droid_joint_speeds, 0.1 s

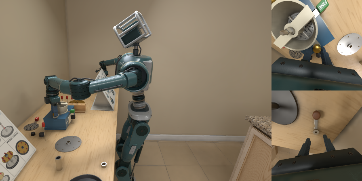R joints 64 83 -83 49 -89 77 112, 297 -738 68, -15 -10 -98, 58 -82 0, 44. L joints 84 37 -92 85 -94 84 -94, 523 190 112, 0 0 -100, -61 79 0, 29. Torso joints 484. Base. Camera 138 1088 606, -11 -94 -33, -99 9 8

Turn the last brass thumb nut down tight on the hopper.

[0.00, 0.00, 0.00, 0.02, -0.01, 0.00, 0.02, 0.60, 0.15, -0.02, -0.21, -0.03, 0.16, -0.11, 1.91, 0.73, 0.003, 0.000, 0.000, 0.00]
